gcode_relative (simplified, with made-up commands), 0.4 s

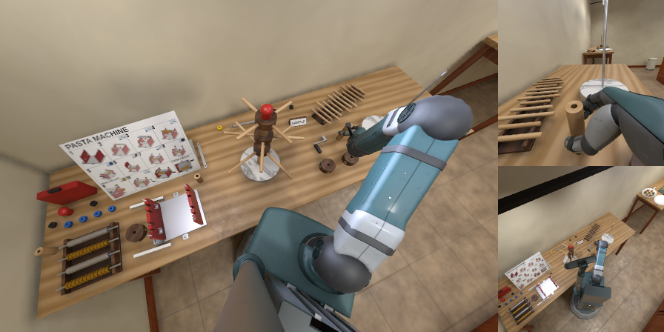R 698 -2 915, 52 49 -70, 68 -73 0, 45, tips 15 17 124, 24 77 125, 6 78 125. Base. Camera -5 200 1633, 38 19 -90, 45 -89 0

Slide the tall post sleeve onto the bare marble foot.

G91 G1 X-1.0 Y-0.3 Z0.7 A0.0 B0.0 C0.0 S32.6
M100 (thumb) 0.0 4.2 0.0
M100 (index) 0.0 -5.6 0.0
M100 (middle) 0.0 -5.3 0.0
